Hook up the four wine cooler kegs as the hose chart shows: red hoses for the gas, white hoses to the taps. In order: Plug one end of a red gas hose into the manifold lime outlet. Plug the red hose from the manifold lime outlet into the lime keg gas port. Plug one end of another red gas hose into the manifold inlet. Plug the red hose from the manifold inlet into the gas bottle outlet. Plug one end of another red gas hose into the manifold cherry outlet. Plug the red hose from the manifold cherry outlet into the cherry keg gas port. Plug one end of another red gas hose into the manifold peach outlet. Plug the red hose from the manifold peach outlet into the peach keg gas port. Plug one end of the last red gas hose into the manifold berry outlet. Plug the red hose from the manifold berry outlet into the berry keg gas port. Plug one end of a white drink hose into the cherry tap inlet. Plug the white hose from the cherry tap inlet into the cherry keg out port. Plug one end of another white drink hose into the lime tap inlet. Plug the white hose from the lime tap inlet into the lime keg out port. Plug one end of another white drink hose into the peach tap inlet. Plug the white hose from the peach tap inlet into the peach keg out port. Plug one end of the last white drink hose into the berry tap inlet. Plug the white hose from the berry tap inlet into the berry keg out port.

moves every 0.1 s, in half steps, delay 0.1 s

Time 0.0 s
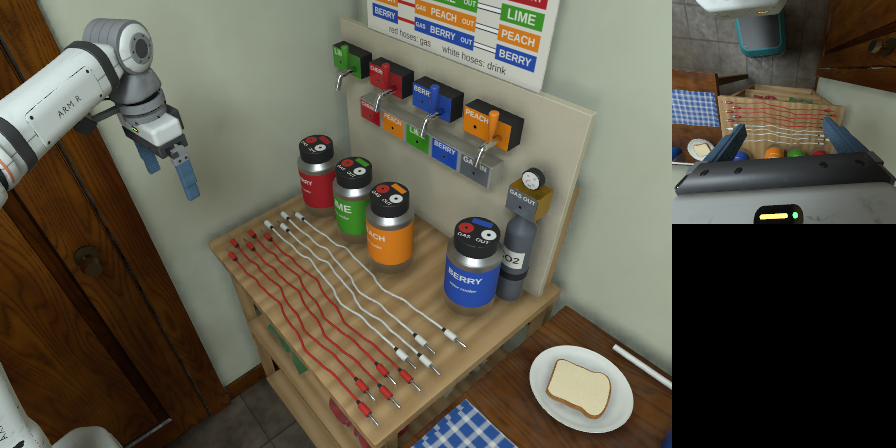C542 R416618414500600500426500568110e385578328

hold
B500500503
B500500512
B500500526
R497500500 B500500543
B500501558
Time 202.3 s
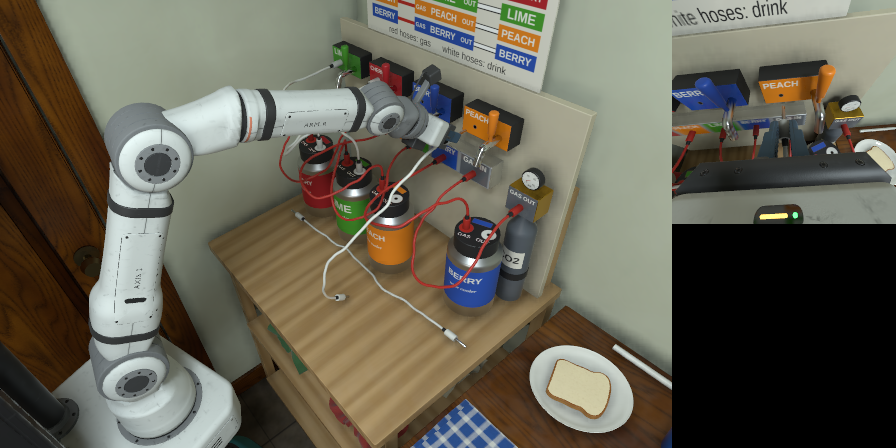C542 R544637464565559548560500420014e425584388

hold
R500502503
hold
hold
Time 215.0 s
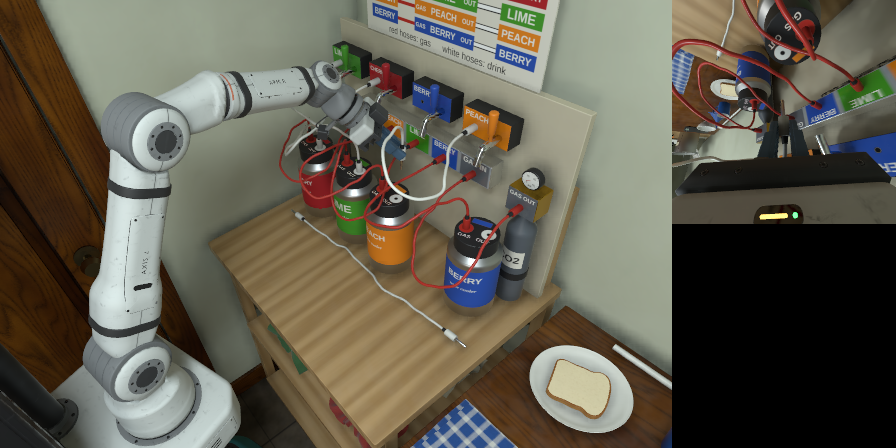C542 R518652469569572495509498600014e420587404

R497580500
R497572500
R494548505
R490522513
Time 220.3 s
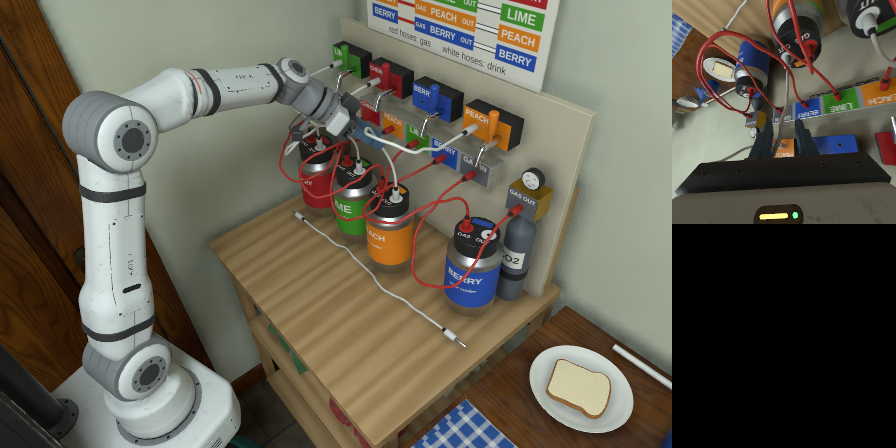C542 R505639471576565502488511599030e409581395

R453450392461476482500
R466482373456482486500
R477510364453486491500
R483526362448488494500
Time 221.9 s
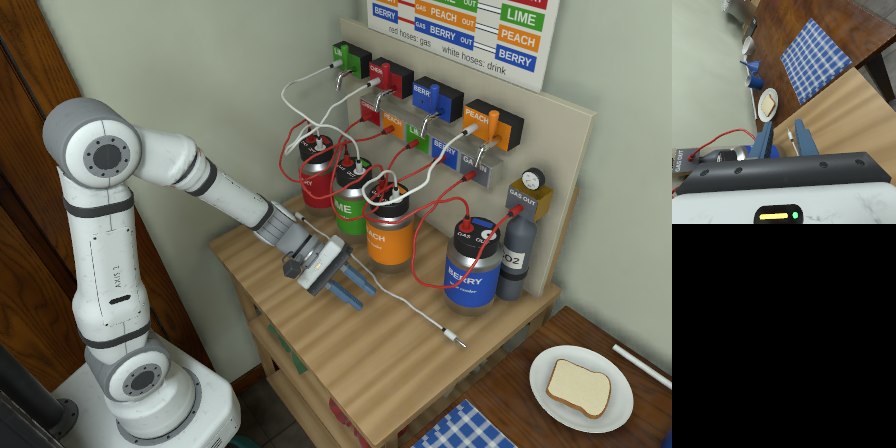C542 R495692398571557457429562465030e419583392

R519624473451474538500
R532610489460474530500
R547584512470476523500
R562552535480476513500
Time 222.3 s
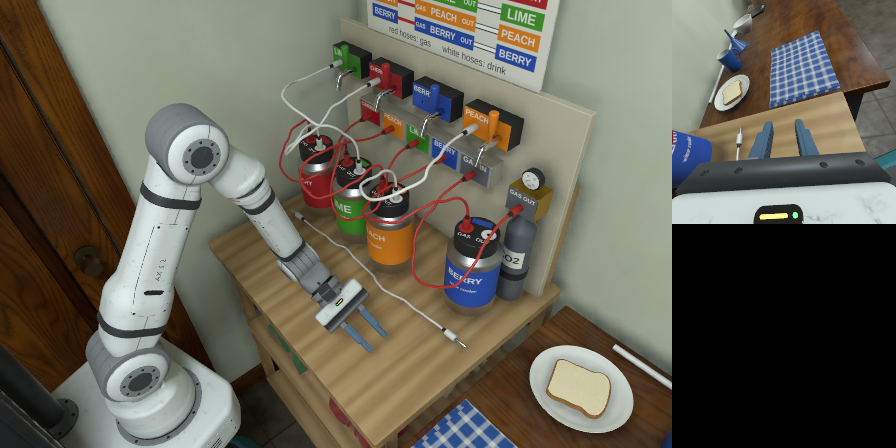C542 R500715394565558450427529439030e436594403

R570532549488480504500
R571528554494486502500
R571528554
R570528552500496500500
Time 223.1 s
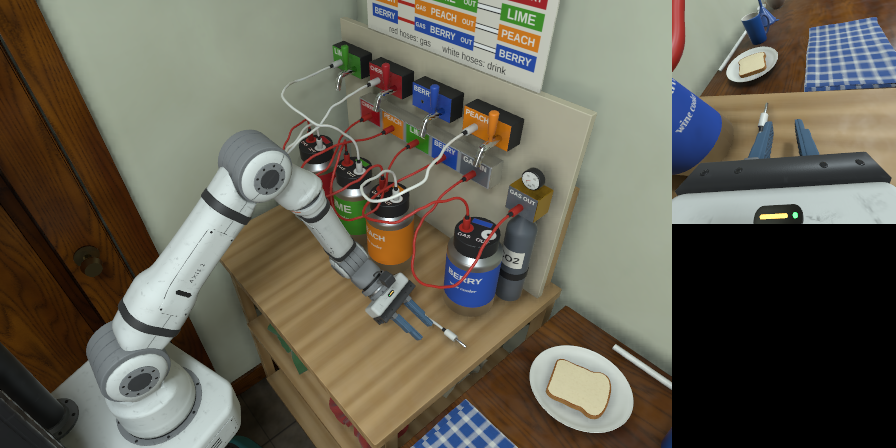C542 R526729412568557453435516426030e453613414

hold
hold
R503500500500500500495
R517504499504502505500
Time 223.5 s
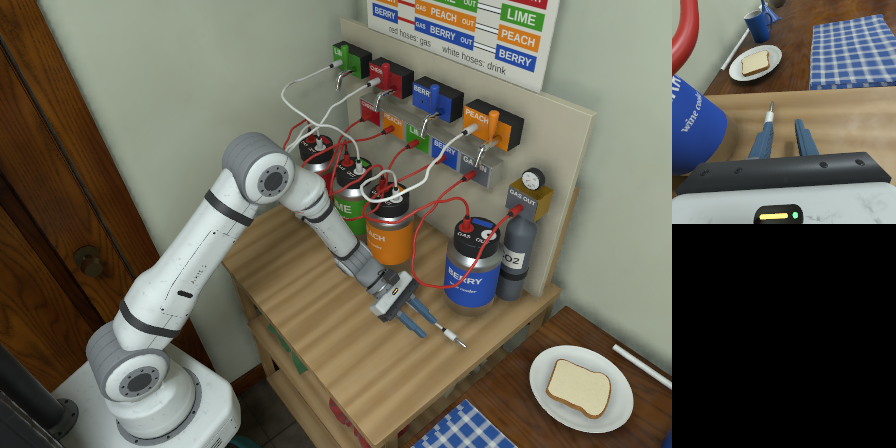C542 R528730413568557454436517425030e454614415

R532508499509504508500
R542510496511504512500
R542514496513504513500
R540516497511504512500
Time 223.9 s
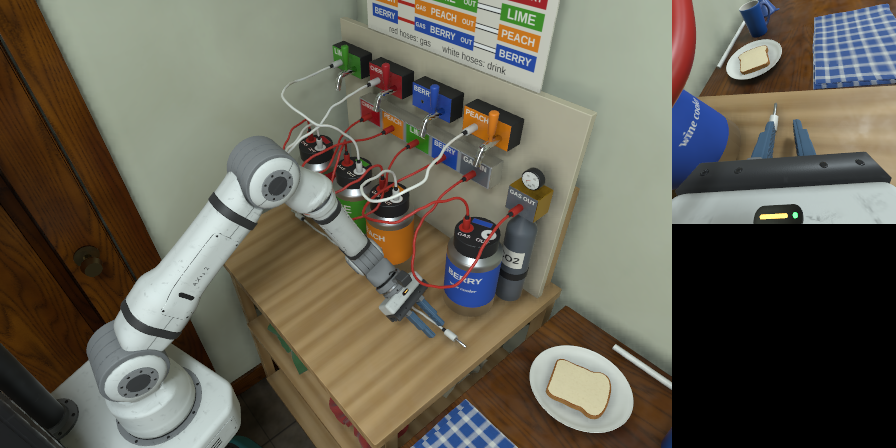C542 R533731413564562455433517428025e456615412

R536518500510504510500
R524522505508502507500
R511524504
R502518503
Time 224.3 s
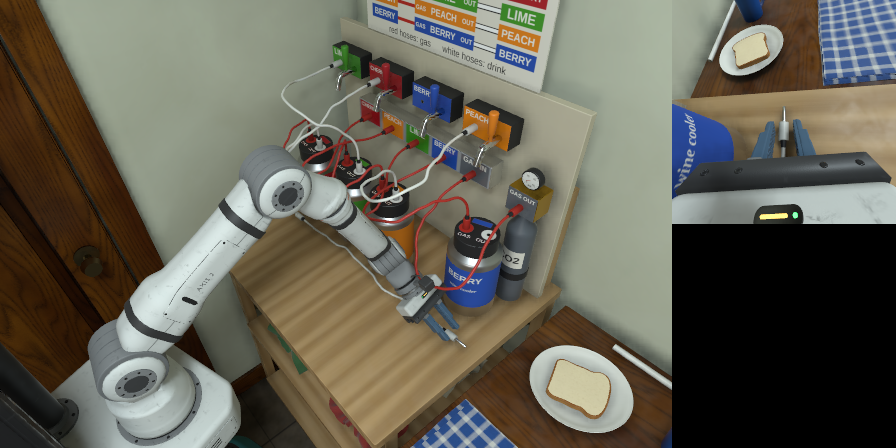C542 R541736413558570459430517431025e461619410

R500506503500500500500
hold
R500500500500500500475
hold
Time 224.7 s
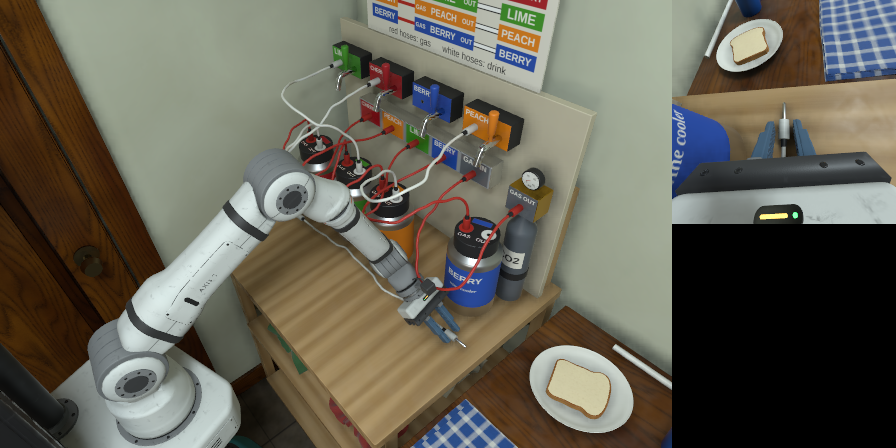C542 R541737413558570458430517431025e462620410

hold
hold
hold
hold
R477484483
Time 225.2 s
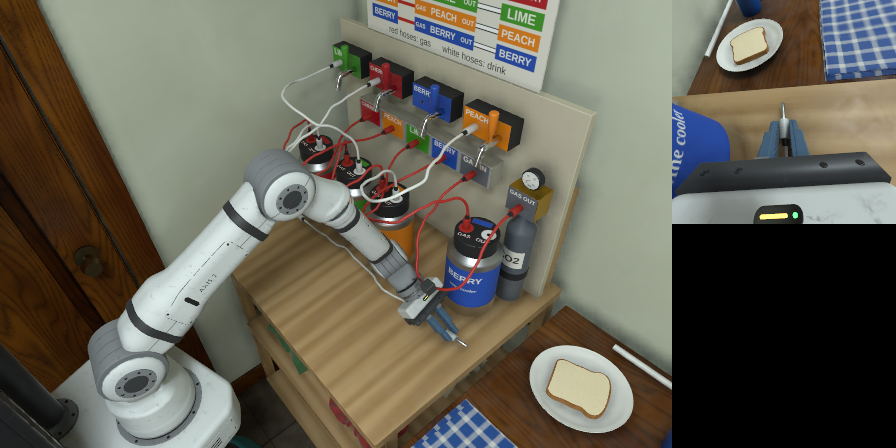C542 R541737413558570459430517431014e462620410

R452468464
R433454448496506501500
R427450437488512501500
R422440424481522502500
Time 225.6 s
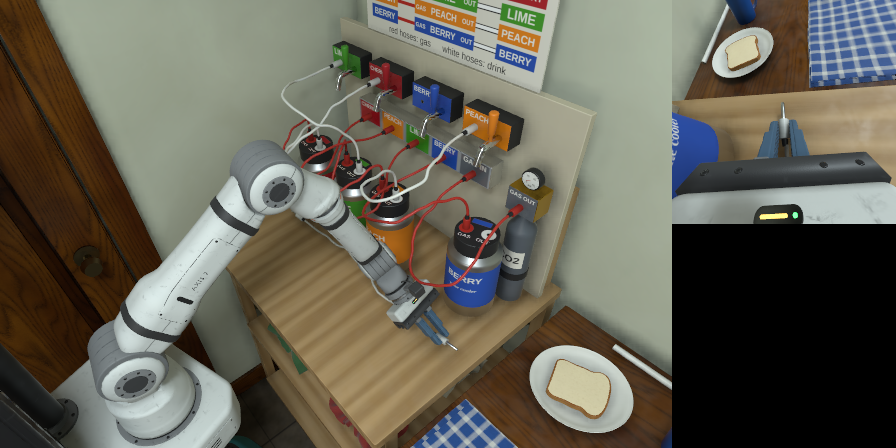C542 R533732407557570457429516431014e457612407

R415428412476530501500
R410414415474534502500
R409404431474532502500
R410390458477530500500
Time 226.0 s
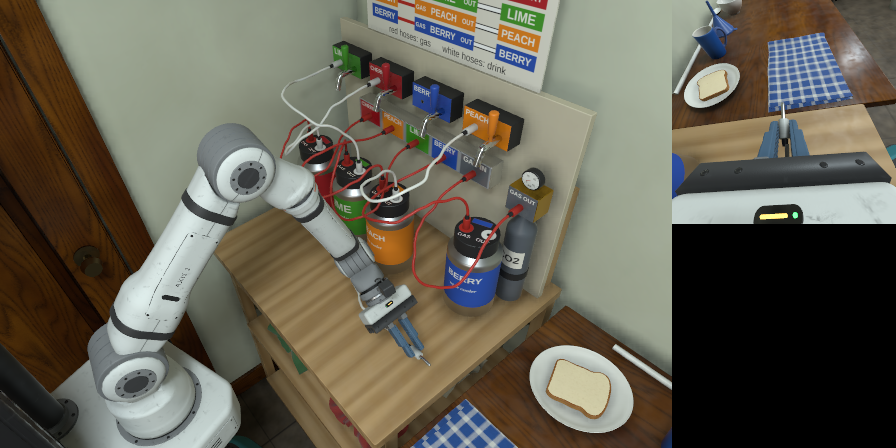C542 R513715389546561436416505446014e444598401

R414382483482526496500
R420378508486522495500
R424378523491520494500
R426378531495520494500
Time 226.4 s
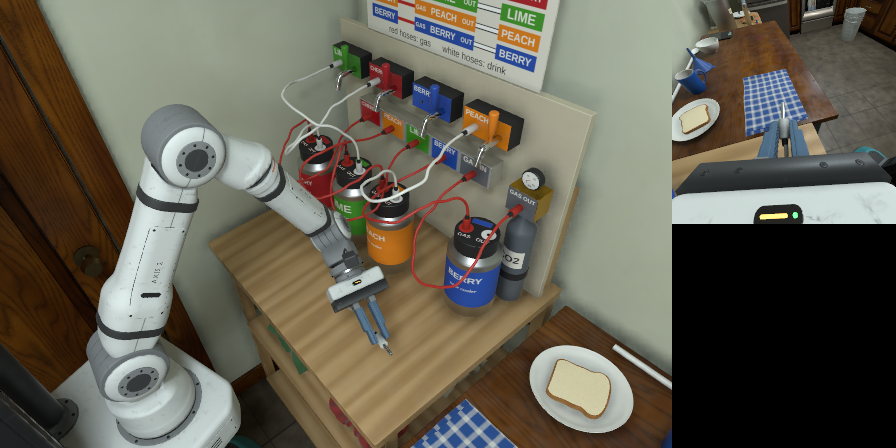C542 R498694385536553424409502458014e431589398

R427380536501522494500
R426380539505522496500
R428382540509522498500
R428382540512520503500
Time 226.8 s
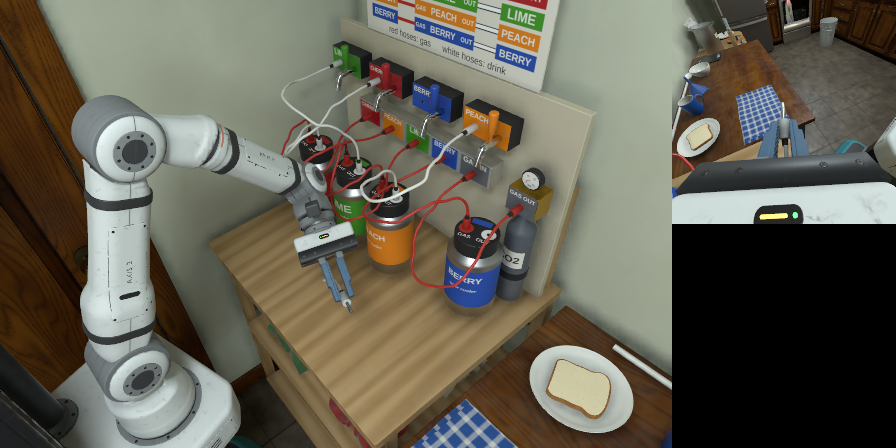C542 R480666394526553419404507473014e410579388

R426384541516520505500
R428384545520520507500
R434388553524516512500
R457400568528502517500
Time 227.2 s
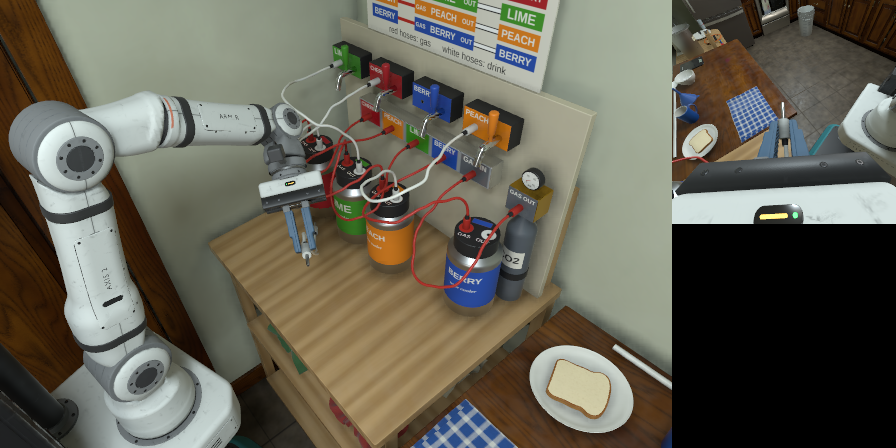C542 R467645401515562423401507486014e401577381

R482418585531484517500
R514446600539452518500
R540472608543422517500
R561490612538404514500
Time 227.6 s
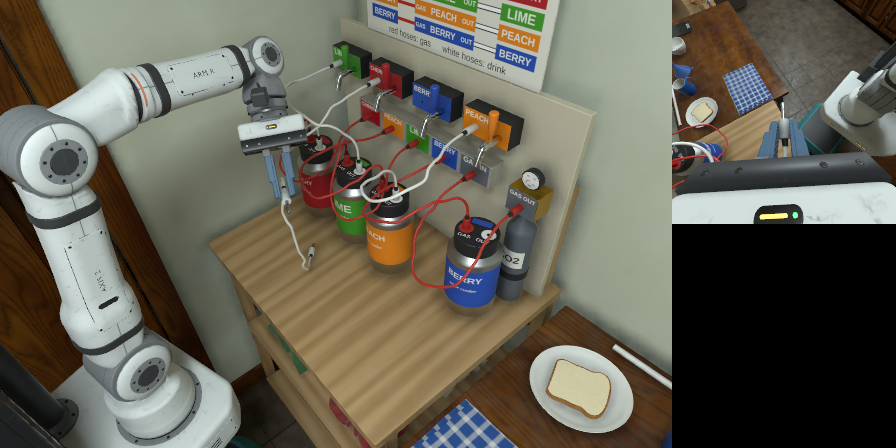C542 R463629417515579441404499474014e398576379

R574500617532396509500
R581506622524390502500
R582506621516388495500
R583504623511390484500
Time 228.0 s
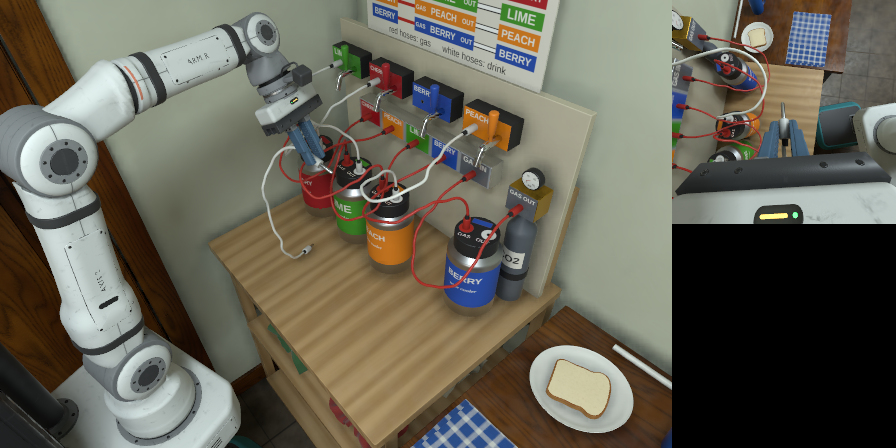C542 R479629444540591485453506412014e399576380

R583504625506392475500
R583504625500396464500
R583504623496402458500
R582508614494420459500
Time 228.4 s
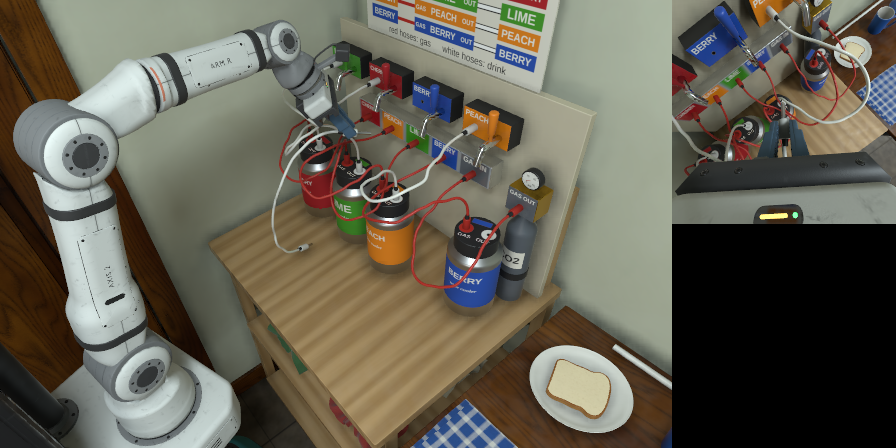C542 R494630466552584518518509402014e404578384

R582516601495442466500
R582530588497468480500
R582542578501488492500
R573540563
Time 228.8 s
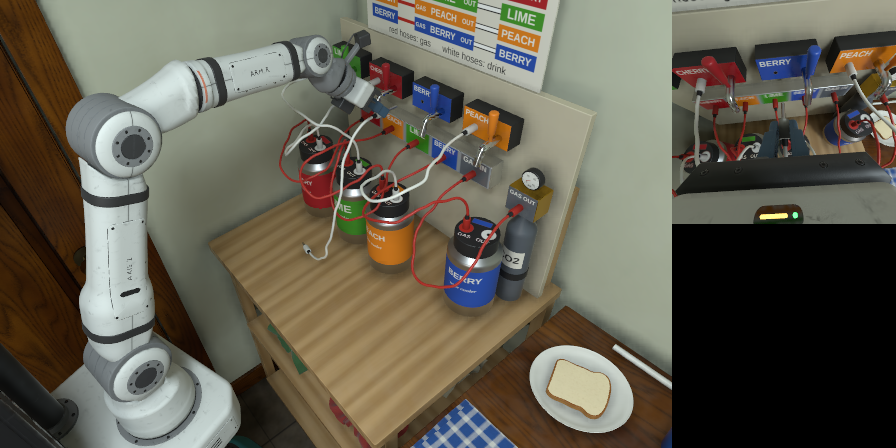C542 R513634489557572538559496419014e419585400

R557526545
R531510521
R512502509
hold
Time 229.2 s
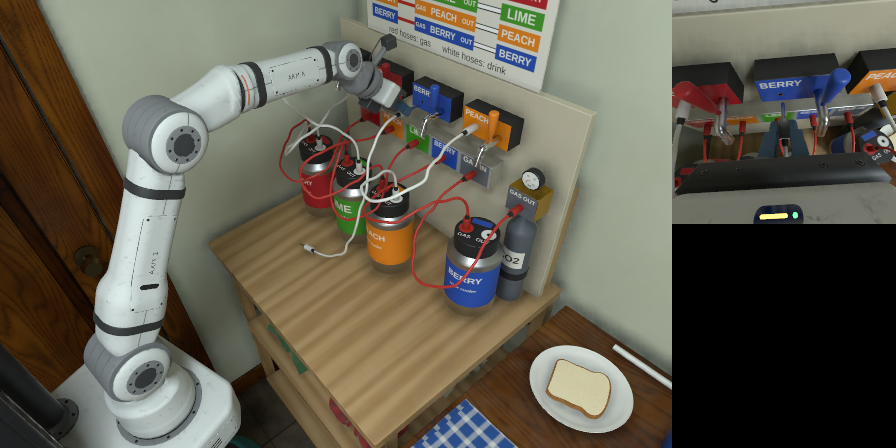C542 R522639496557572539559497419014e425590406

hold
R500502500
hold
R501500502
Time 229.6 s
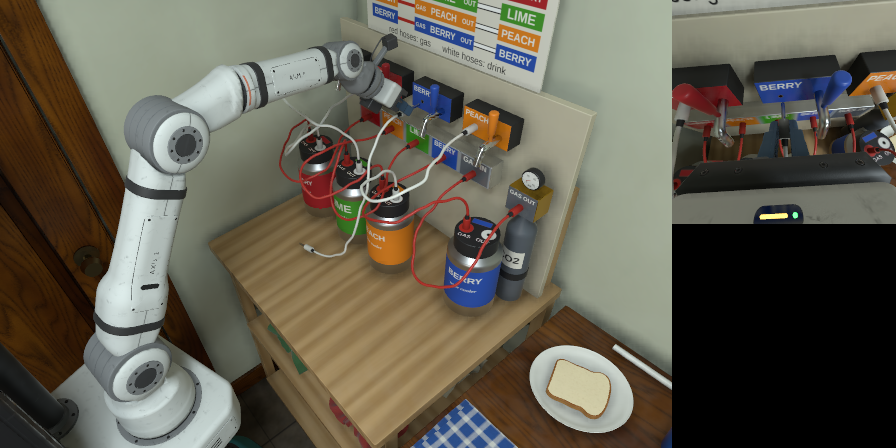C542 R523639497557572539559497419014e426590406

R503498508500498497500
R506498511
R508500511502498499500
R512500509
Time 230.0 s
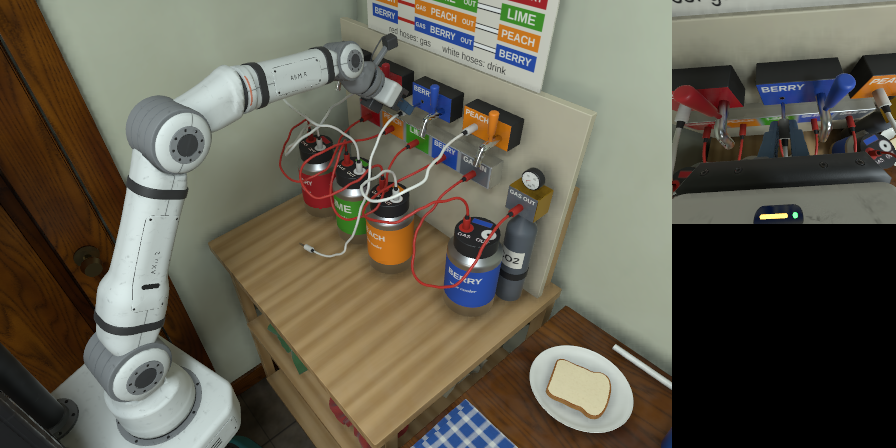C542 R523639498558571540560496420014e426590407

R514498509
R510498507
hold
hold
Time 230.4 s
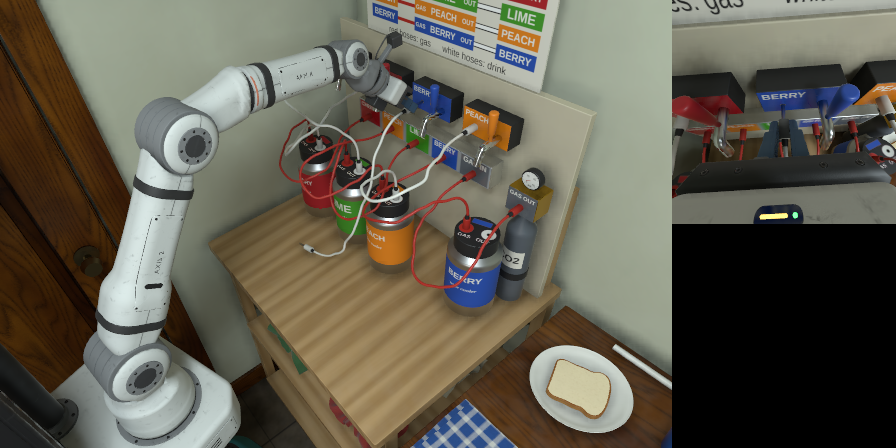C542 R526639500558571541560497420014e428592408

hold
hold
R508500507
R517500512
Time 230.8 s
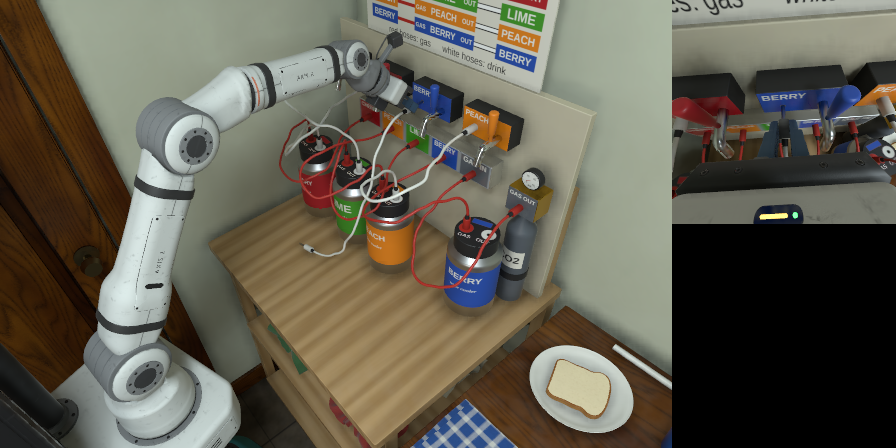C542 R526639500558571541560497420014e428592409

R523500517
R530500523
R530504523
R530504523
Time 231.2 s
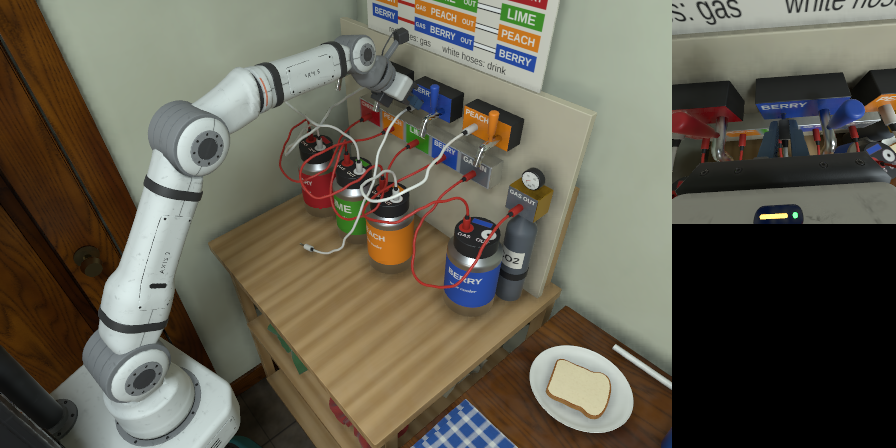C542 R529639502557572540560497420015e431595412

R527504519
hold
R505504504
R497504500
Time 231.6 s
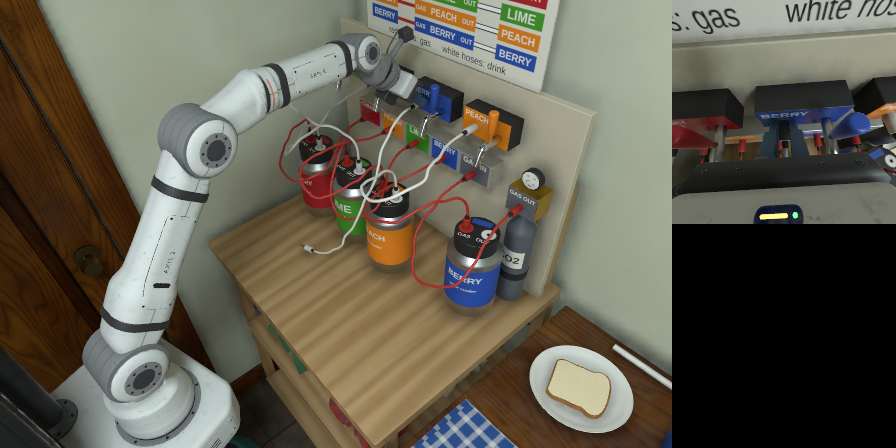C542 R531639504557572540560497420014e434598414

R496504498
hold
hold
R500498500500500500500
hold
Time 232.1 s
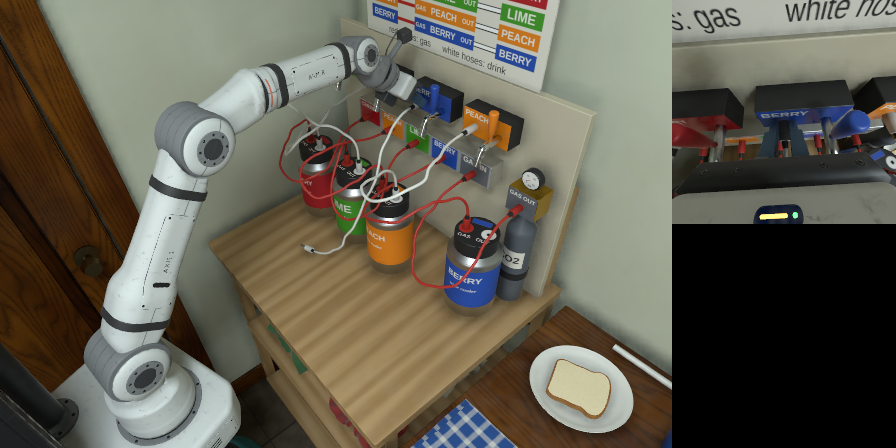C542 R531639503558570541560497420014e433596413

hold
hold
R500500500502500499516
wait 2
R499500498500500500500
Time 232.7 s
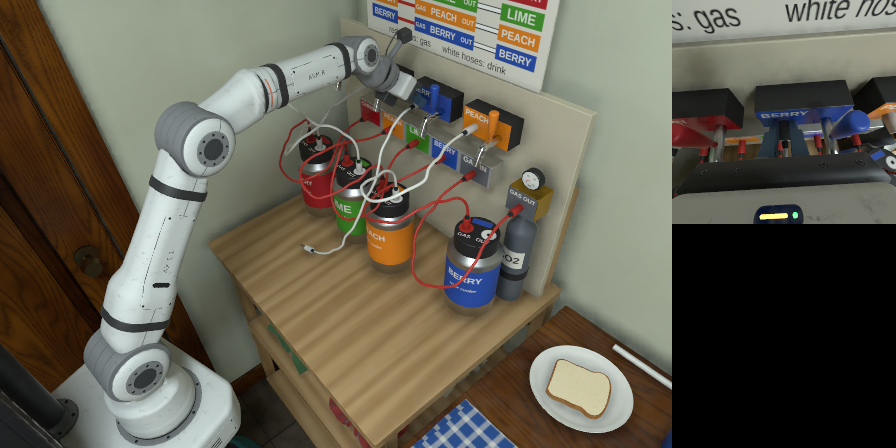C542 R531639503558570541560497420014e433597413

R499498498
hold
R499498498
R482484486
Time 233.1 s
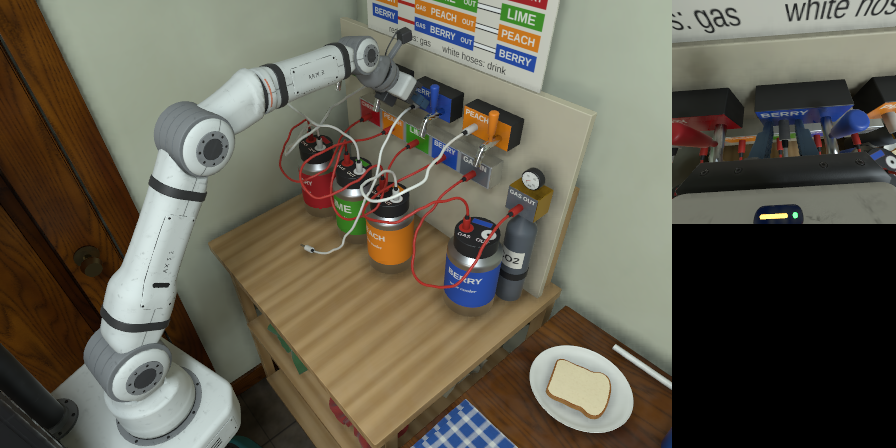C542 R531639503558570541560497420030e432596412

R457464470
R431442452
R417434440500502503500
R414438440514514515500
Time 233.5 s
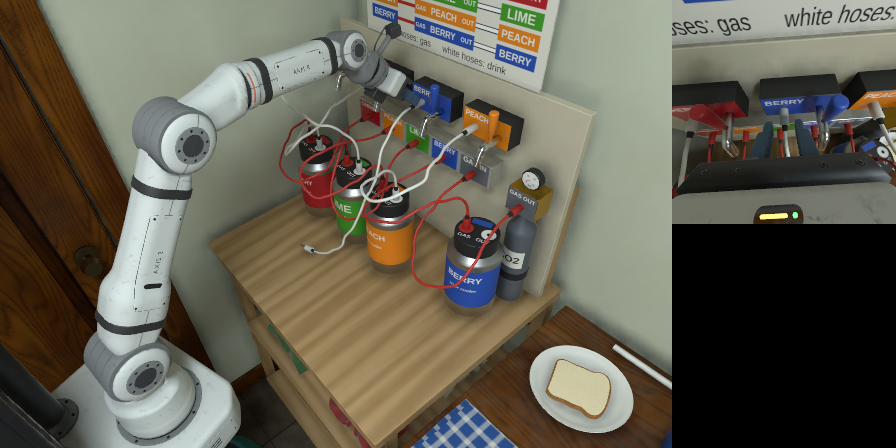C542 R521630496558570541560497420030e422587402

R415450444533530527505
R407466448550546545500
R394478450558554556500
R382490454560558565500
